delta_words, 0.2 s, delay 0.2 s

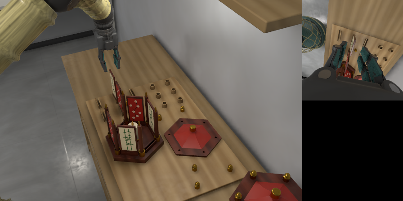R -208 769 1148, 0 100 -1, 93 0 37, 42. Base. Camera 974, -3 65 76, 100 5 0

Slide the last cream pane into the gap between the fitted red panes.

R right 1 down 9 tipaway 0
